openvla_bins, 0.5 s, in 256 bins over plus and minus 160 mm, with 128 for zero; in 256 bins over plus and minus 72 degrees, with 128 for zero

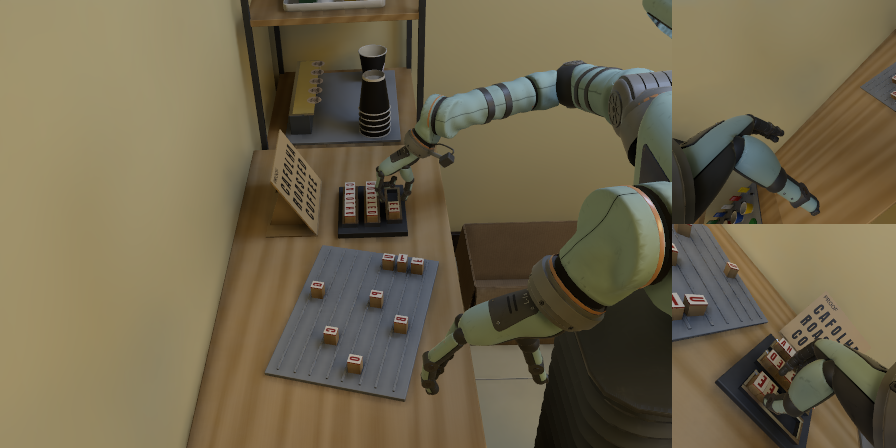R 119 -56 1418, 5 79 61, -100 6 1, 19, tips 13 17 104, 13 61 105, 5 37 59. L 140 141 635, 6 78 62, 100 -3 -6, 81, tips 13 10 103, 18 -89 104, 3 -89 105. Base. Camera 903, -6 -78 -62

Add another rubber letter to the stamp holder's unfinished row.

131 153 79 125 85 94 56 128 128 128 128 128 128 128 128 129 128 128 128 128 128 128 255 128 128 128 128 128 128 128 128 128 128 128 128
